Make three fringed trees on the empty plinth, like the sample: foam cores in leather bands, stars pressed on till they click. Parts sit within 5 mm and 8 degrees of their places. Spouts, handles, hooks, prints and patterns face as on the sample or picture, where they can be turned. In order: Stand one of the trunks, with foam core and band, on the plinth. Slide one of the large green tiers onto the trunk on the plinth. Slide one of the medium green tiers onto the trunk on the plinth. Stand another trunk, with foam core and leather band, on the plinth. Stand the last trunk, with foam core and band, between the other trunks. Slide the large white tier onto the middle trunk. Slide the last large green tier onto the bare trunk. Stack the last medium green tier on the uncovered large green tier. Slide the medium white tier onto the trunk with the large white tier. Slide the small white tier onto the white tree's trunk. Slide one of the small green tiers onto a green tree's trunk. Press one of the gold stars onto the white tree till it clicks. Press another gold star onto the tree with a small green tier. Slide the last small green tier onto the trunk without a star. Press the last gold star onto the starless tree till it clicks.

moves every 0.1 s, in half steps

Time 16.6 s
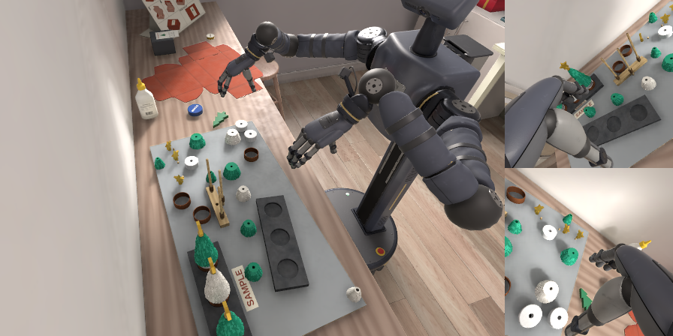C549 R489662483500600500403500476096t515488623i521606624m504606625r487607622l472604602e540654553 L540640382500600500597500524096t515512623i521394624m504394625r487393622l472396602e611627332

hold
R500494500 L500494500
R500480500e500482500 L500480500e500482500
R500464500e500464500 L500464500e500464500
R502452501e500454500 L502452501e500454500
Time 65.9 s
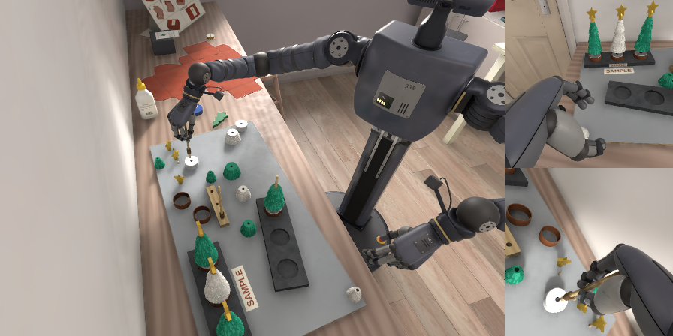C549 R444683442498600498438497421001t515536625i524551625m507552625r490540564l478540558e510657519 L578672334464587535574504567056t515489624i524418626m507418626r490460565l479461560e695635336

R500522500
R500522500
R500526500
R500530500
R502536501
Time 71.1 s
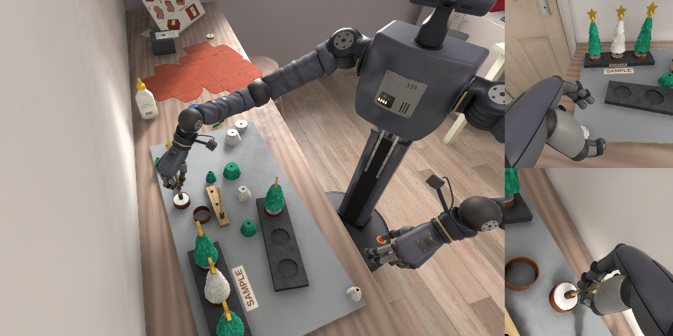C549 R441694398498600498438497421000t515536625i524550625m507552625r490541563l479540557e506663478 L579672334464587535574504567056t515489624i524418626m507418626r490460565l479461560e695635336

hold
hold
R499504502
R501476498
R507450482
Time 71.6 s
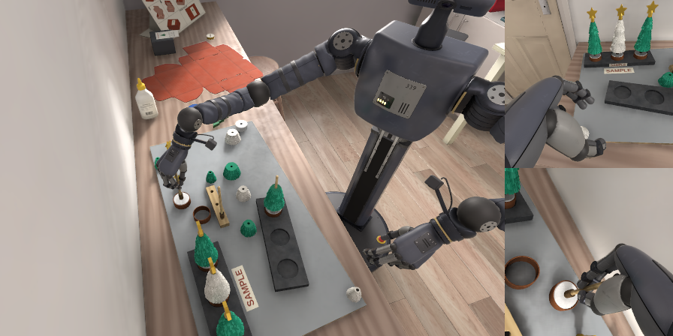C549 R441693398499600499438499421001t515536624i524550625m507553626r490541563l479540557e505662478 L579672334464587535574504567056t515489624i524418626m507418626r490460565l479461560e695635336

R520428467
R540426447
R550432430m499497499
R553440419
R556446419
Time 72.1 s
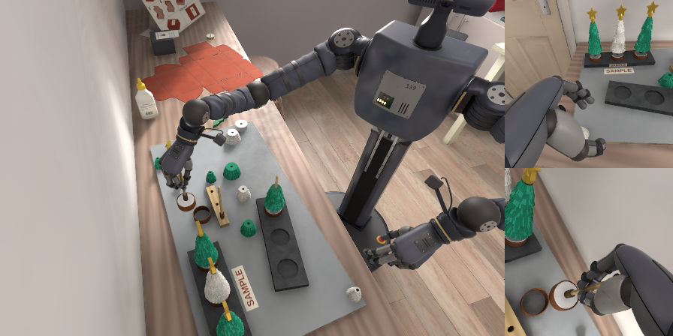C549 R451675383499600499438499421000t515536624i524550625m506552626r490541563l479540557e505656466 L579672333464587535574504567056t515489624i524418626m507418626r490460565l479461560e695635336

R562454422
R570460425
R577470426
R583480429502500501500
R586490431
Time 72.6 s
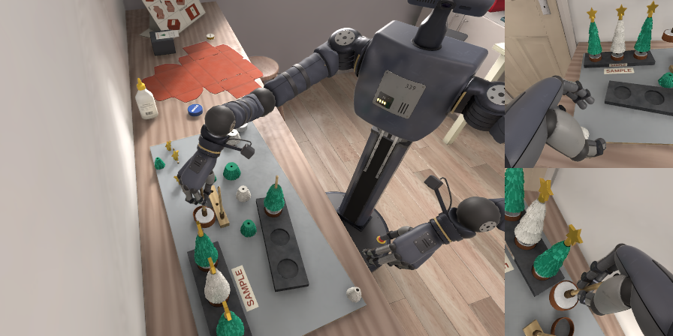C549 R470666363499600499438499421000t515536625i524550625m506552626r490541563l479540557e509652451 L579672334464587535574504567056t515489624i524418626m507418626r490460565l479461560e695635336

R589498434
R592506439
R594512446e530508462
R596524453e531514466
R595534457e535520469
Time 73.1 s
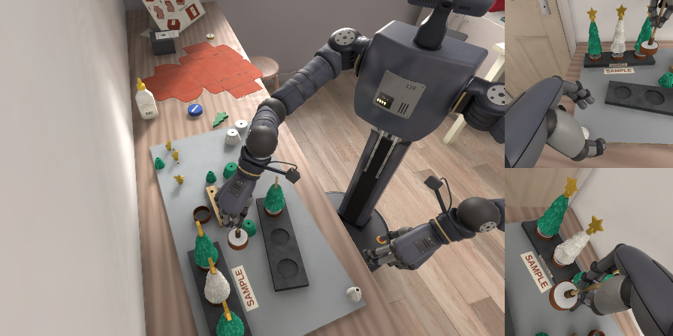C549 R495668347498600500438499421000t515536624i524550625m506552626r490541563l479540557e518654439 L579672333464587535574504567056t515489624i524418626m507418626r490460565l479461560e695635336

R595544463
R594550470
R593554475
R589556476
R577548481501500498500
